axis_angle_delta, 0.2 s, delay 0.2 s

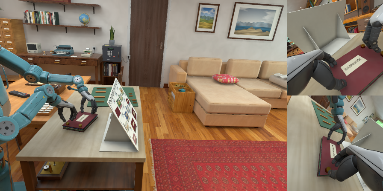R 413 -102 862, 0 0 -100, 97 25 0, 22, tips 16 30 124, 21 67 125, 4 67 125. L 551 -8 841, -21 -27 -94, -66 74 -7, 58, tips 19 -11 124, 21 -83 125, 6 -84 125. Base. Camera 293 -1109 1388, 49 79 -36, 86 -51 6

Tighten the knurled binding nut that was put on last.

right position: -0.1 0.1 -0.1; rotation: 0.00 0.01 1.00 46.5; gripper: 3.0; thumb: -0.1 -0.6 0.1; index: 0.0 0.3 0.1; middle: 0.0 0.2 0.1
left position: -0.1 0.3 -0.8; rotation: 0.89 0.45 0.03 0.5; gripper: 5.9; thumb: -0.4 0.1 0.0; index: 0.0 0.0 0.0; middle: -0.1 0.1 0.0
base: 0.0 0.0 0.0
